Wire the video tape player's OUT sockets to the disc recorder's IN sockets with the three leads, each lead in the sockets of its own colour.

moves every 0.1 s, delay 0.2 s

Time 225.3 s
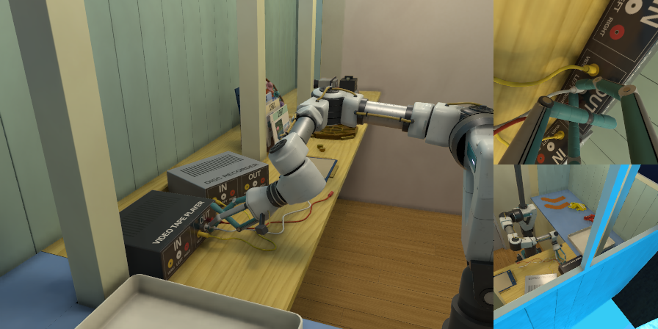C521 R475627475425557533448418523034t500552656i510501700m491501700e558561533

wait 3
R502498498
hold
hold
Ri509505499m491505499
Ri507504498m493504498
Ri507504498m493504498
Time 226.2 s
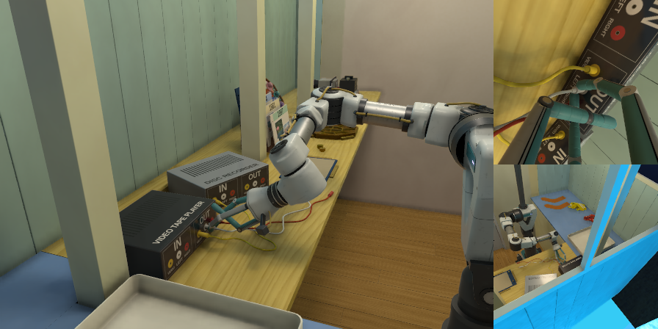C521 R475627475425557533448418523035t500552656i510502700m491503700e558561533

Ri506504500m494504500
Ri502503501m497503501
Rm499502501
Ri498501501m501501501
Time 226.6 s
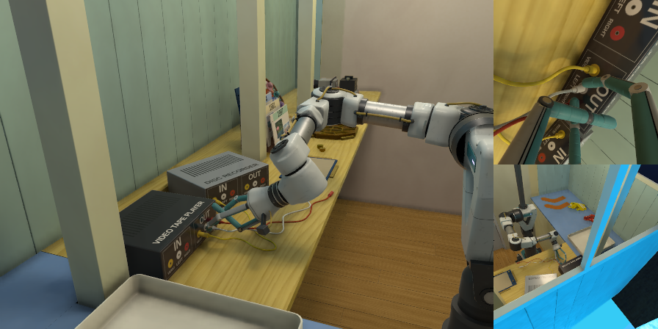C521 R475627475425557532448418523048t500552656i519508698m482508699e558561532

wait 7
R500499499
hold
hold
R504490497501504500500
R509481495501509500500
R518477499500515500500
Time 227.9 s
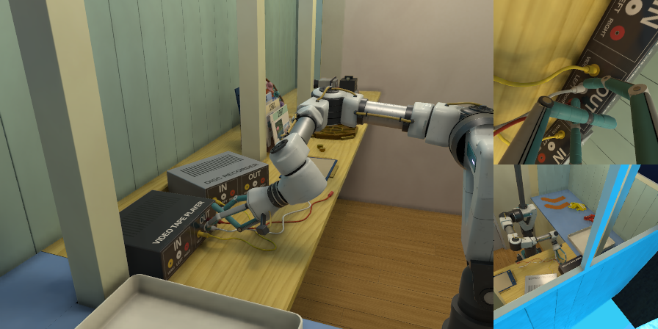C521 R475627475425557533448418523048t500552656i517509699m483510700e558561532

R528480506500519500500e495476482
R538487516500522500500e498465482
R544493524500525500500
R548497528500526500500e503453479
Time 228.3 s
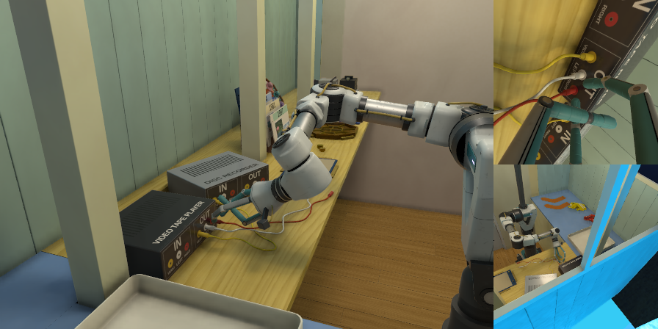C521 R481621476430557543452418531048t500552656i517509699m483510700e556558528

R549500531500527499500e505452478
R549500533501527499500e508446476
R550501533500528499500e509454478
R549501534500528499500e511456479
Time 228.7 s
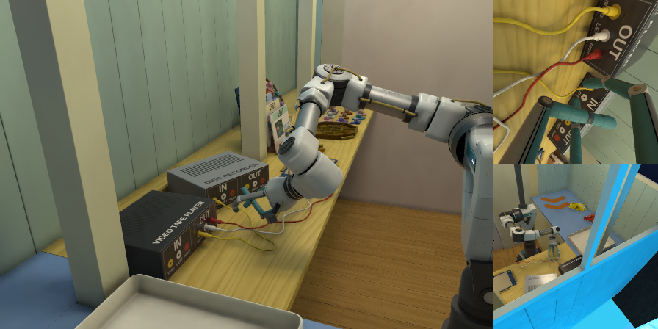C521 R496621486444557560462418542048t500552656i517509699m483510700e557545522

R549501535500528500500e512460481
R550501535500527500500e510475493
R549501535500527500500e509485504
R549502535499527499500e509489507
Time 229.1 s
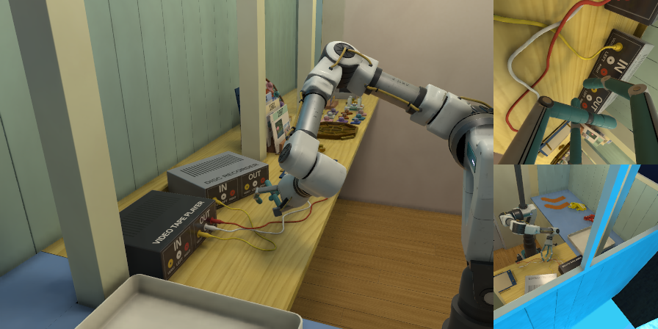C521 R513621498464557574475418552048t500552656i517509699m483510700e560530515

R548501536500527499500e510490513
R549501535500527499500e510495519
R548501536500527499500e511501529
R548502537500527500500e512505534
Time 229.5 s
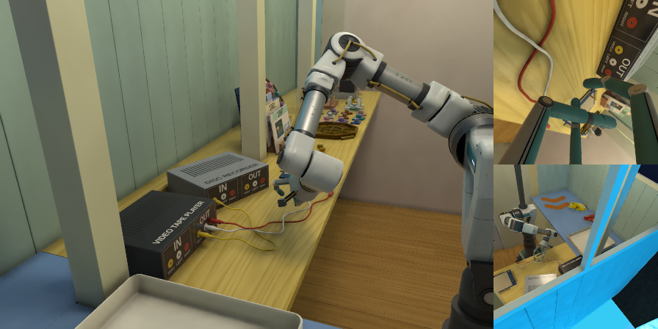C521 R529622510486558580490418557048t500552656i517509699m483510700e563525517

R548502538500527500500e514507537
R548502537500527500500e517506539
R548502537500527500500e520506540
R543506534500526500500
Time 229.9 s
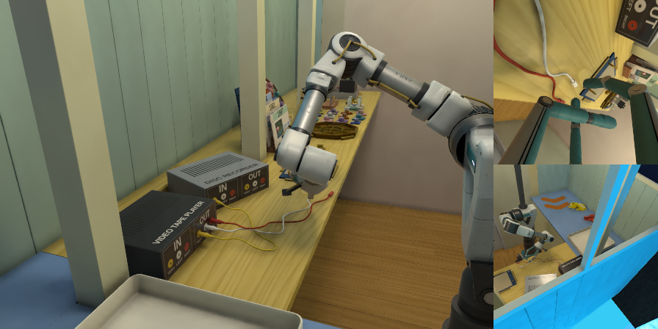C521 R545623522509558581507419558048t500552656i517509699m483510700e567525526

R536510529500524500500
R523515520500521499500
R512518511500517499500
R504515504500511500500
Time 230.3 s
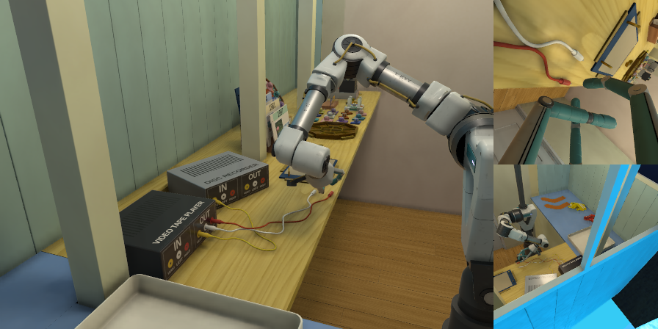C521 R560626533530559575523419554048t500552656i517509699m483510700e573527538

R502509500500506500500
hold
R501500498
hold
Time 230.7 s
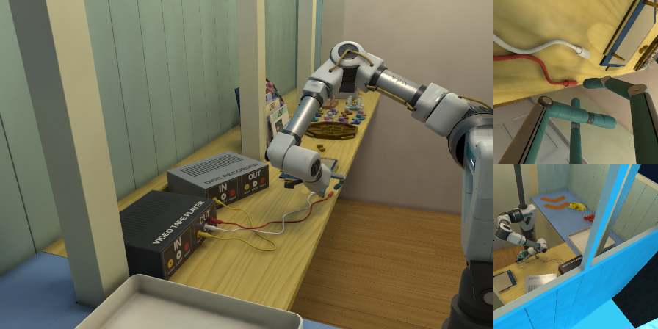C521 R562630535540559571529419551048t500552656i517509699m483510700e572532541

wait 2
R501505499
R501510499
R501514499
R500514499
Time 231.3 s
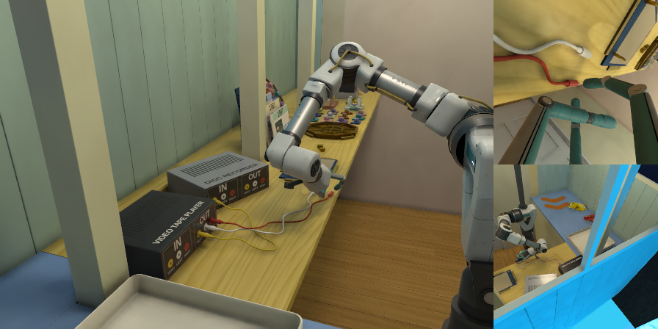C521 R562630535540559570529419551048t500552656i517509699m483510700e572533541

R501511499
R501508499
hold
hold
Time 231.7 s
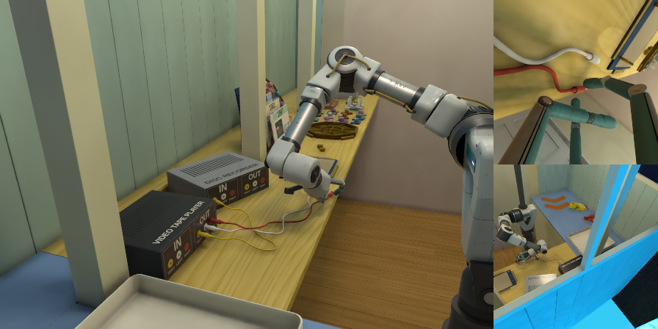C521 R562635535540559570529419551048t500552656i517509699m483510700e571536541

hold
hold
Ri491495500m510495500
hold
Ri491496500
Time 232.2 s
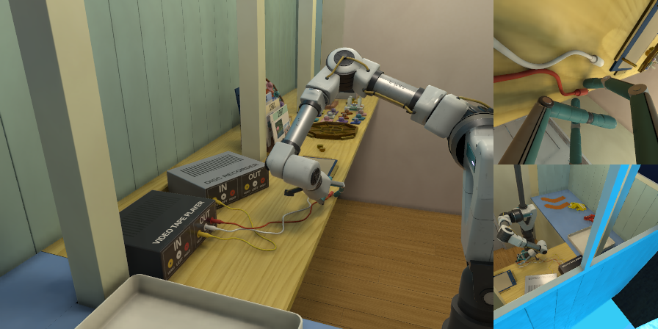C521 R562636535540559570529419551048t500552656i517509699m483510700e570536541

Ri490493499m509493498
Ri490492498m511490496
Ri489490497m512488495
Ri487489495m514487494
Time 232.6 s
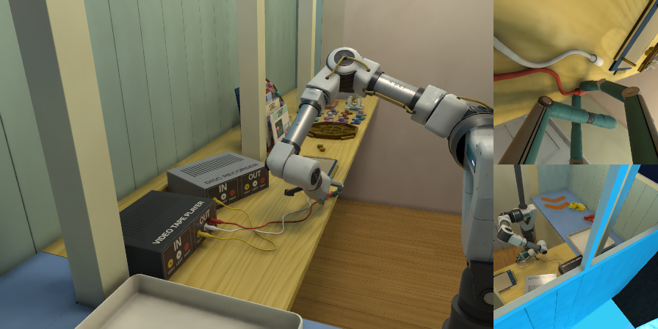C521 R562636535540558571529419551039t500552656i511507701m489507701e570536541

Ri486488493m514487493
hold
Ri486490493m514489493
Ri485491493
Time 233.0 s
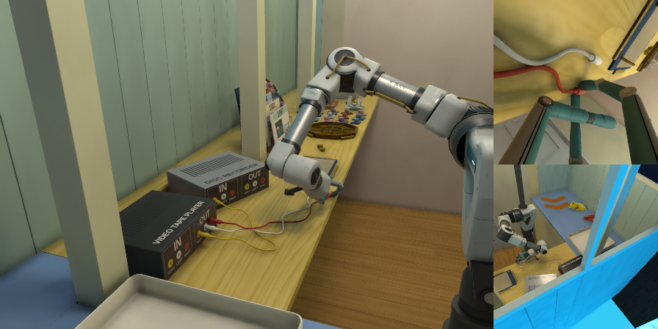C521 R562635535540558571529419550036t500552656i510505701m491505700e570536541

Ri484492493m515490493
Ri483492493m515491493
Ri483493493m516491493
R500501498m516492493
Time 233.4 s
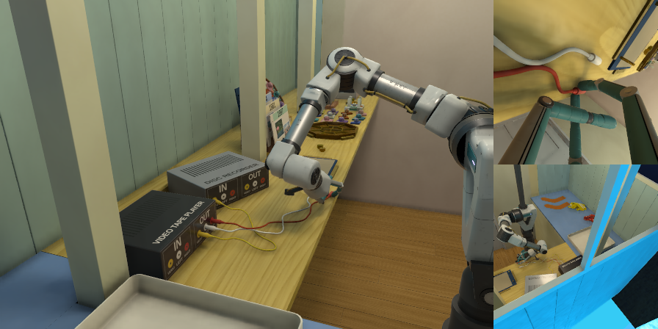C521 R562635535540558571529418550036t500552656i510505700m490504700e570536541

R501495497499498501500i483494493m517492493
R501488497499495501500
R497480495500491501500i482494493m517493493
R491474494500486500500
R479477490501481500500e500478484
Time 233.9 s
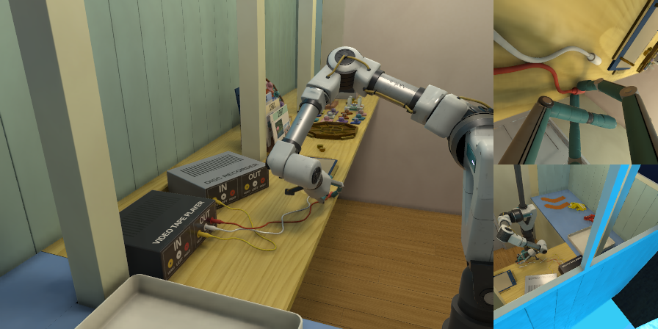C521 R562634535538559571528419552034t500552656i509502699m490501699e571534541

R468482486501477499500
R458489483501475500500
R452493482501473500500
R450495483501473500500
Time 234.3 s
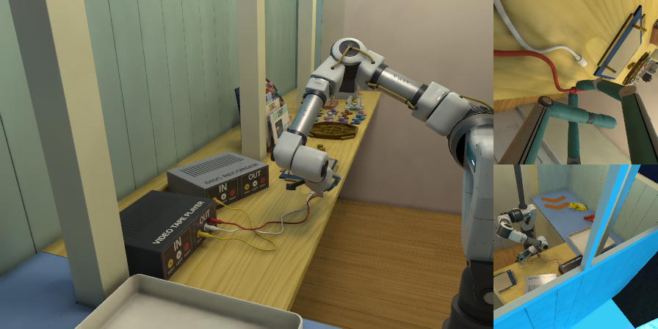C521 R556628533526559577519419555034t500552656i509502699m490501699e571529537

R450496483500472500500
R450496483500473500500
R450497484500473500500
R449497485501473501500
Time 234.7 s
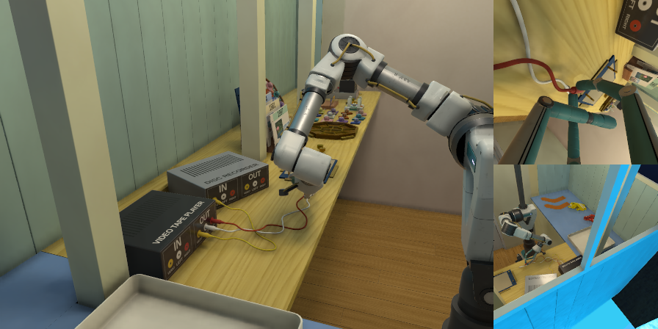C521 R540626528503558581502418558034t500552656i509502699m490501699e568527529

R448496485501472501500
R449496485501472501500
R449496486501472501500
R450497487501472500500
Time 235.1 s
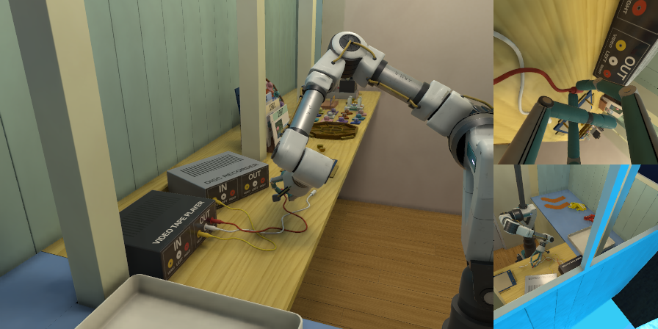C521 R522626524480558579486418556034t500552656i509502699m490501699e567525525

R451498490500473500500
R457500496500475500500e508496510
R465502502500478501500e509498515
R475504507500483501500e509503519
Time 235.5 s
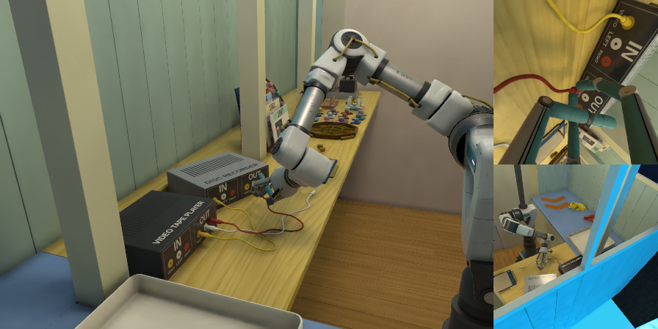C521 R505625519458557570470418549034t500552656i509501699m490501699e568523525

R484505508500487501500e508507522
R492504506e506508519
hold
R499500500500498500500
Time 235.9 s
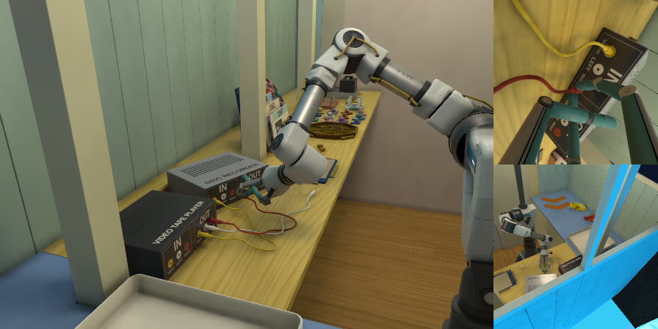C521 R494627520444557560461418542034t500552656i509501699m490501699e570523530

hold
hold
R501499499
hold
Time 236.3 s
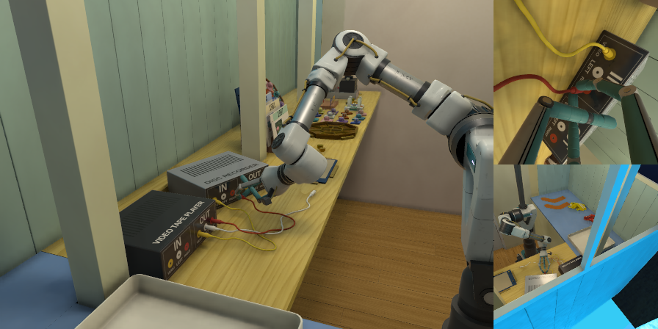C521 R493627521442557558460418540034t500552656i509501699m490501699e571524533

R500498499
R499498500501501501500
R496498502e498506503
R495499504e499510509
R494499506e501513514
R494499507e502513515
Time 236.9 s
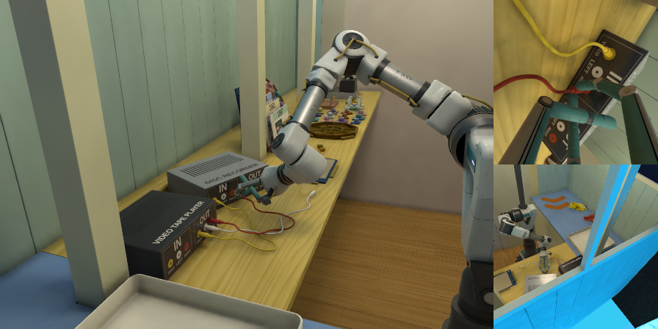C521 R492627521442556559461417540034t500552656i509501699m490501699e571525533

R494498508e503510513
R494498507
R494498506
R495497505
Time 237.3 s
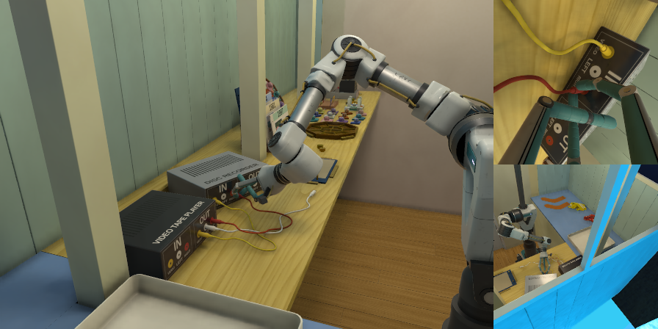C521 R491627523442556559461417540034t500552656i509501699m490500699e571528536

hold
R498498502
hold
hold
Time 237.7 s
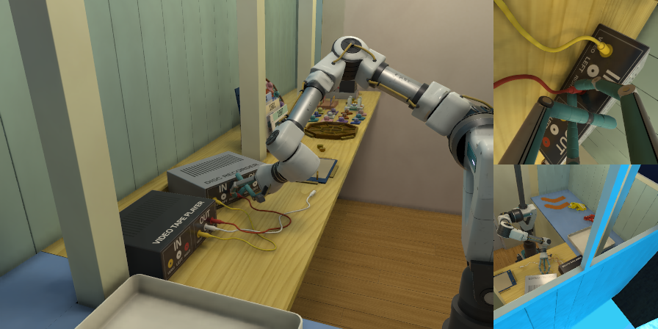C521 R489627525442556559460417540034t500552656i509499698m490498698e572529538

hold
R498499501
R497499503
R496498504
R495498505
R495498505
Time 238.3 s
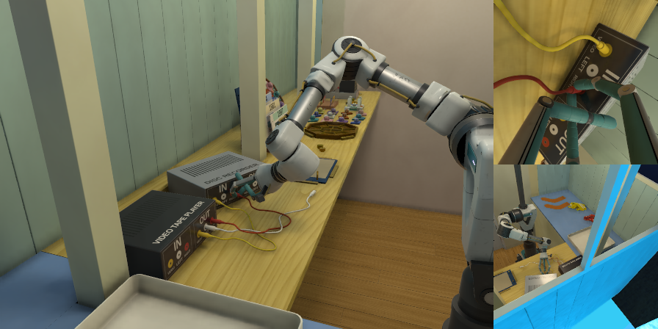C521 R489627525442556559460417540034t500552656i509498698m490498698e572529538

R496498505
R498498503
R500499500
R502500497
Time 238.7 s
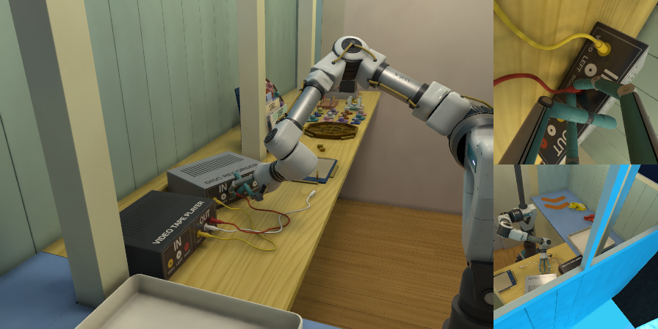C521 R488627526442556559460417540035t500552656i509497698m490497698e572529538

R503501496
R504501495
hold
hold
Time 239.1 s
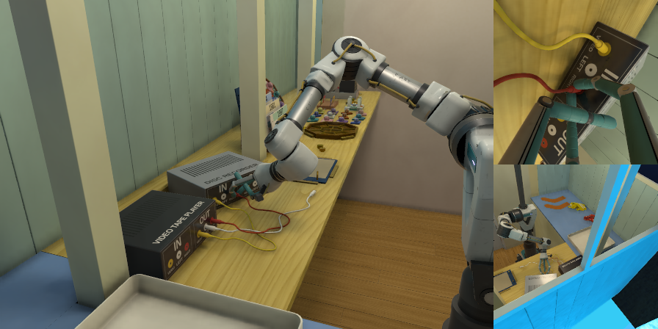C521 R488627526442556559461417540034t500552656i509498699m491498698e572529538

hold
hold
hold
Ri509505500m491505500
Ri507504498m493504498
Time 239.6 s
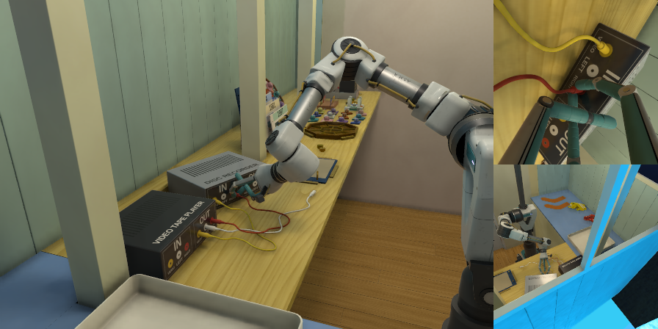C521 R489627525442556559461417540034t500552656i509500699m491500699e572529538

Ri507503498m493503498
Ri507505500m493505500
Ri503505502m497505502
Ri501504502m500504502
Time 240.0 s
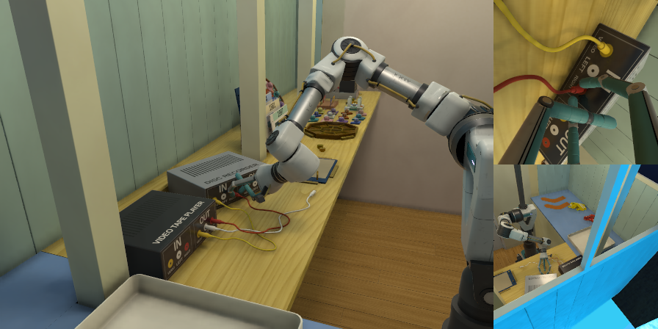C521 R489627525442556559461417540044t500552656i516504697m484504697e572529538

Ri498502501m502502501
hold
Rm501501500
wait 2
R503489495500504500500
R506481492500508500500
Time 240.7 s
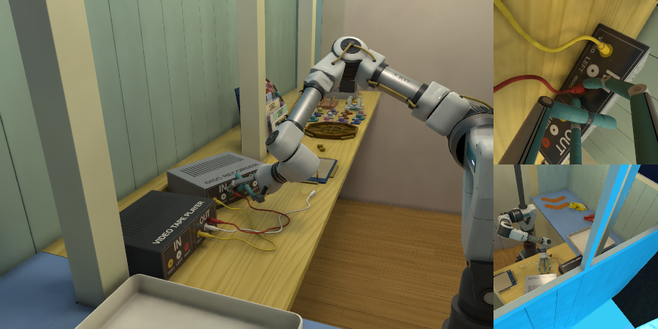C521 R489627525442556559461417540048t500552656i517509699m483510699e572529538

R513477492500514500500
R520480494500518499500
R528487498500522499500
R534493502499524499500
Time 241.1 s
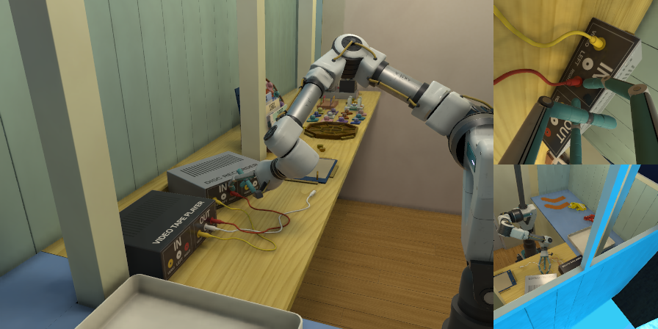C521 R493622524449556565465417544048t500552656i517509699m483510699e571527534

R539498505500525500500
R540501506500526500500
R541502507500526500500
R540502508500526499500
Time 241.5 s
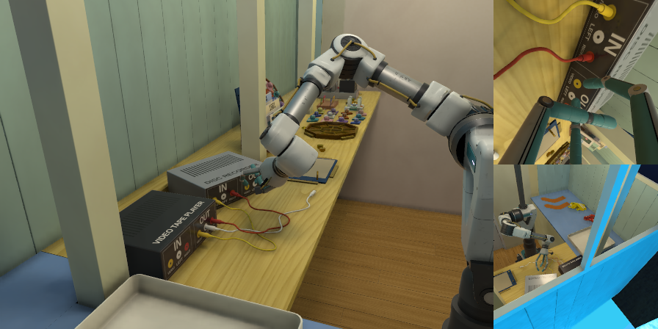C521 R503620526465557574476418552048t500552656i517510699m483510699e569527532

R540502509499526499500
R541502509499526500500
R541502509500526500500
R541502510500525500500
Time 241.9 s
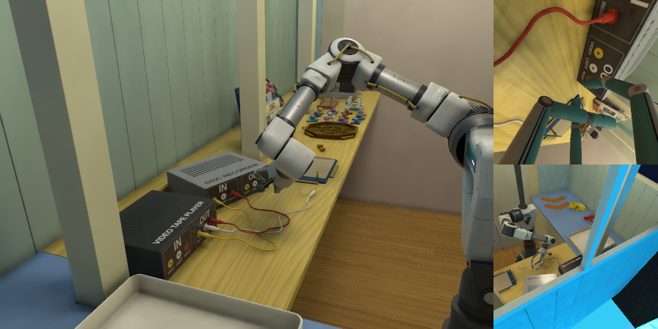C521 R518622529489558581493419557048t500552656i517510699m483510699e568530532

R540502510500525499500e503503508
R540502511500526500500e504497504
R540502511500526500500e506496506
R539503510500526500500e507501512
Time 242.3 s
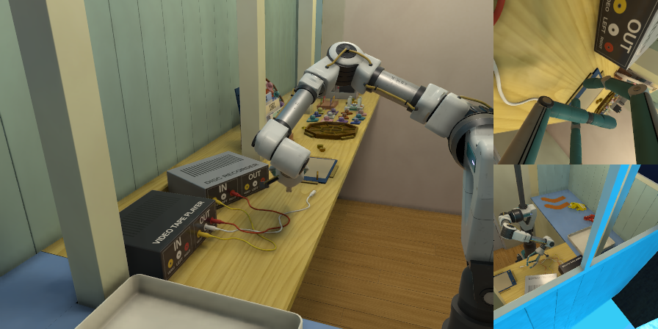C521 R531623533509558581506419558048t500552656i517509699m483510699e568532535

R535506510499525500500
R529510509499523500500
R519516507500520500500
R510519504500516500500
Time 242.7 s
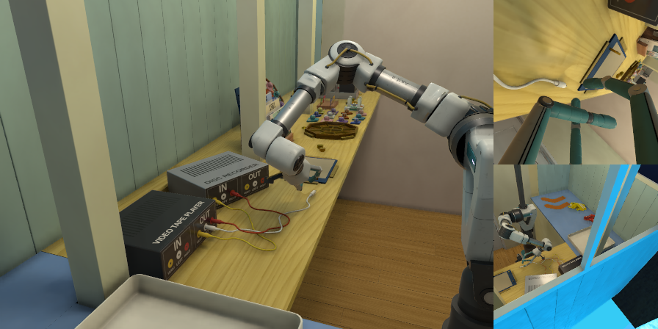C521 R544624536530559575522419555048t500552656i517510699m483510699e570531537

R503515501500511500500
hold
R501503498
R501500498
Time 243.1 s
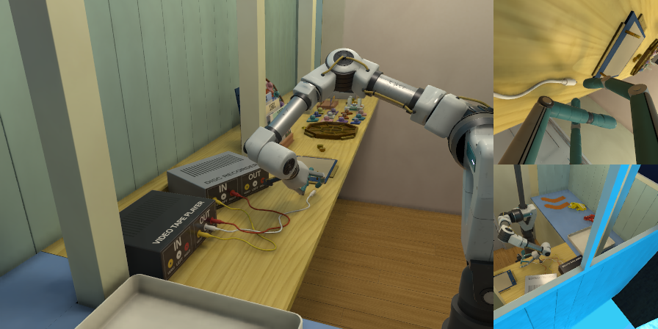C521 R548630537542559569531419550048t500552656i517509699m483510699e569537540

hold
hold
R500505499
R501511499
R501515499
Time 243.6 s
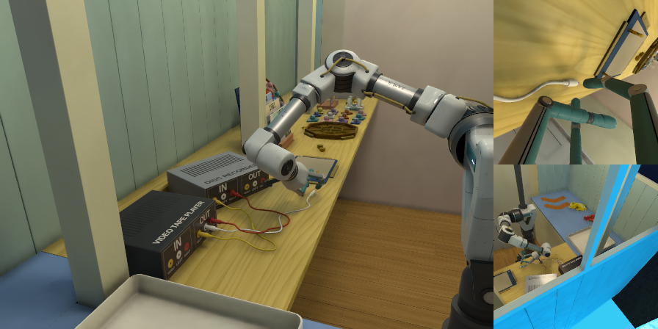C521 R548630537543559568531419550048t500552656i517509699m483510699e569538540

R501515499
R500511498
R500507498
R500504499
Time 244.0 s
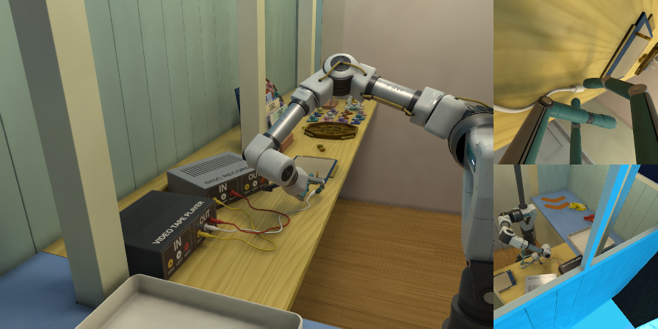C521 R548635537543559568531419550048t500552656i517509699m483510699e568540540

R501502499
hold
hold
hold
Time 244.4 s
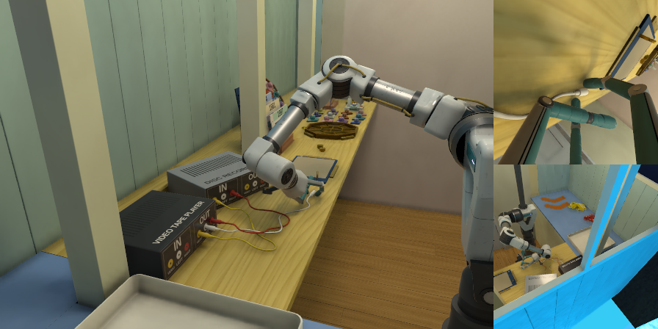C521 R548636537543559568531419550048t500552656i517509699m483510699e567542540

Ri491495500m509495500
hold
Ri491495500m509495500
Ri491493500m508493500
Ri491492499m508492500
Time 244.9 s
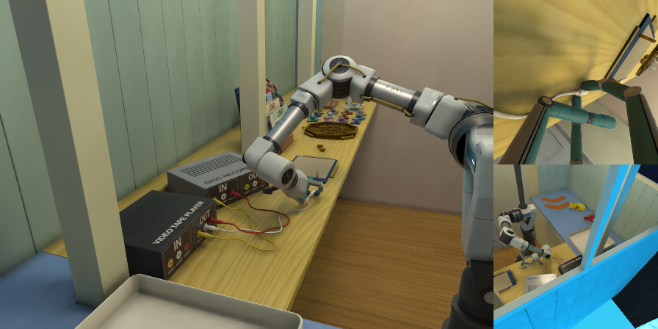C521 R548636537543559568531419550040t500552656i512508700m489508700e567542540

Ri489489497m509490498
Ri487487494m511488495
Ri488488494m511487494
Ri489489494m510488494
hold
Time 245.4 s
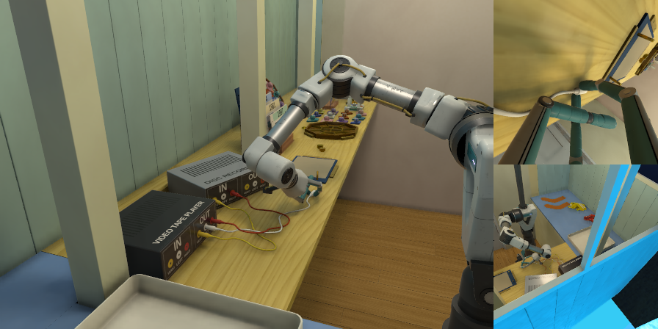C521 R548635537543558569531419549037t500552656i510506702m490506702e567542540

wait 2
R500496498499498500500
R500490497499496500500
R498482495499491500500
R495476493500487500500
R486476488500483500500i497509500m504510500
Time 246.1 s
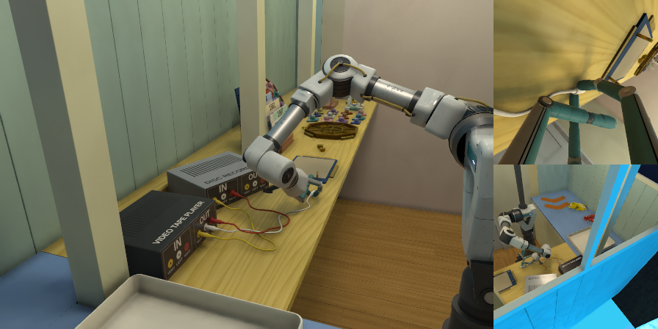C521 R548635537542559569530419550035t500552656i509501700m490501700e567541540

R477481483501480500500i497514500m504514500
R468487479501477500500i497514499m503514499
R464492477501476500500i494510497m507510498e490488474
R462495477501475500500i491501496m510502497
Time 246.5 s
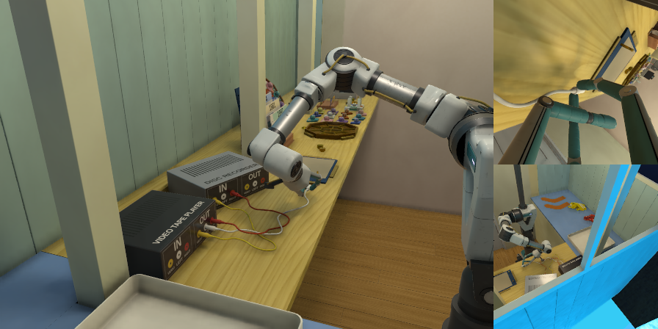C521 R544628535531559575522419555038t500552656i510506700m490506700e568535537

R461496477500475500500i489491497m512493497
R461497477500475500500
R460497478500475500500
R461497478501475501500
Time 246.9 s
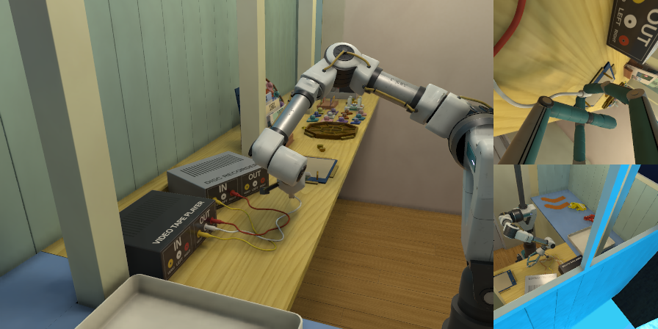C521 R531627529510558581507419558043t500552656i510512699m491512700e565532529

R460496478501475501500
R461497478501475501500
R460496480500475500500
R461497480500475500500
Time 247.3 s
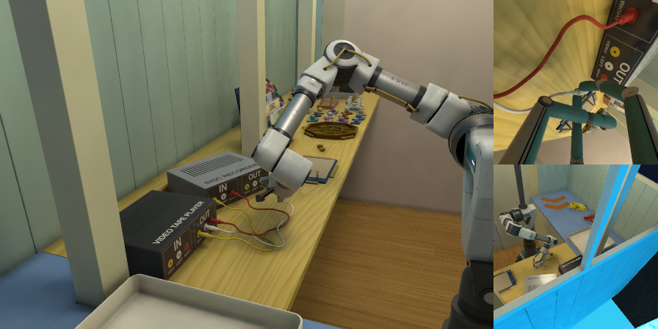C521 R517626522489558581492418557038t500552656i510506700m491508700e563530523

R460497481500475500500
R461497482500475501500
R462498485501476501500
R467500492501478501500
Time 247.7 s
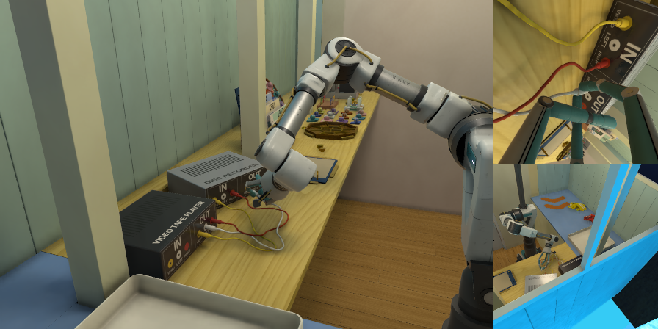C521 R503625516468558575477418553038t500552656i510506700m491508700e563528521

R473503499501480500500
R480505505500484500500
R487505508500488500500
R493503507
